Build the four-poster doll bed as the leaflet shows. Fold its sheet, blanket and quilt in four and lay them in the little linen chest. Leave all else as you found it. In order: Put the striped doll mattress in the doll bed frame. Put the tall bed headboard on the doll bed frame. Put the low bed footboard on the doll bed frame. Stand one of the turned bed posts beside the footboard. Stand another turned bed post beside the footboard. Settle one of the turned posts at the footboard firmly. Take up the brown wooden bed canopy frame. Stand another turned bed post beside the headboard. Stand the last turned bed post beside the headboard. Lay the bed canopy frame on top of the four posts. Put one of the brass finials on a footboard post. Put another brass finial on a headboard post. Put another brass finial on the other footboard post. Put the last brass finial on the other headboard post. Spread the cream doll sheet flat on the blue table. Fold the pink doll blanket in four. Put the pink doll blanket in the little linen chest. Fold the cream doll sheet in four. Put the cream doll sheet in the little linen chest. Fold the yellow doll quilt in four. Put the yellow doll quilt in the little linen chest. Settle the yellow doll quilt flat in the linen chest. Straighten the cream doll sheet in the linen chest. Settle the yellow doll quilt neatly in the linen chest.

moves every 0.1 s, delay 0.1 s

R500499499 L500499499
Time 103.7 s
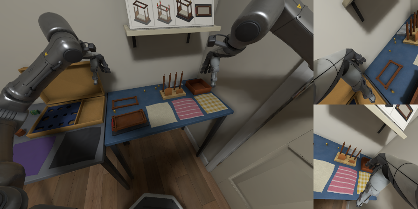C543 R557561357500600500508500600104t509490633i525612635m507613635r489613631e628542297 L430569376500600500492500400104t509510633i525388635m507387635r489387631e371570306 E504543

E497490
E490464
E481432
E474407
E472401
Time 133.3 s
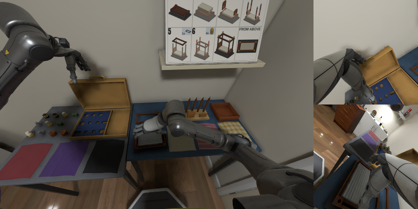C546 R495637324500599511400500496104t506468620i525634620m507635620r489635616e596622297 L411568365500600500506500400104t509510633i525388635m507387635r489387631e362569288 E496545

R531486511498513500500
R529487510498512500500e518496491
R526488509498511500500e515496492
R520491506499509500500e512496495
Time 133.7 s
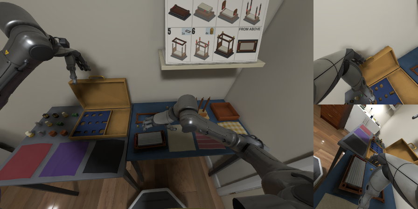C546 R506631328501600508401500513104t506468620i525634620m507635620r489635616e604620293 L411568365500600500506500400104t509510633i525388635m507387635r489387631e361569288 E496545

R514494505500506500500e509496498
R508496502500503500500
hold
hold
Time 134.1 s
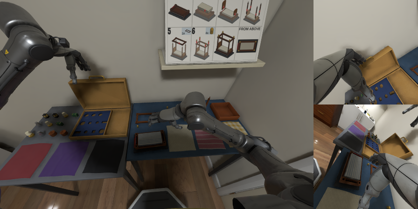C546 R511629330501600507402500521104t506468620i525634620m507635620r489635616e606619292 L411568365500600500506500400104t509510633i525388635m507387635r489387631e361569289 E496545

hold
Ri500499501m500498500
Rt500504504i497494506m499484503r499490504
Rt501511509i494487511m498441497r498454507
Rt502516511i493482512m499426478r499419483
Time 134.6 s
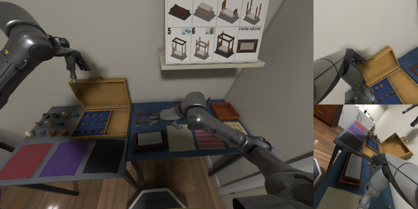C546 R511629330501600507402500521104t507473624i521629626m505608624r488616622e606619292 L411568365500600500506500400104t509510633i525388635m507387635r489387631e361569289 E496545

Rt502516508i495484508m502440457r501429458
Rm501472465r500462452
Rt501505502r501490473
Rm500498495r501499493
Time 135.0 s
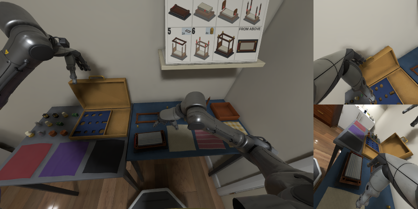C546 R511629330501600507402500521075t509489633i516613634m506548582r489544574e606619292 L411568365500600500506500400104t509510633i525388635m507387635r489387631e361569289 E496545

Rr500500497
R503499501500502500500t500504501i500499500
R508500504500506501500t500508502i500494502m500500499r500500497
R513500506500509501500t500503500i500496501m501500500r500499499
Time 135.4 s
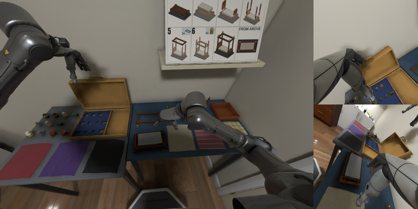C546 R513629330501600507403500524069t509493634i516611635m506547580r489544571e607619291 L411568365500600500506500400104t509510633i525388635m507387635r489387631e361569289 E496545

R515500507500510501500t500501500i500495501
R515500508501510501500t500504501i500492502m500500499r500500499
R515501508501510501500t500502500i500503499m499500500r501500500
R516501508500511501500t501503499i500504498r500500501
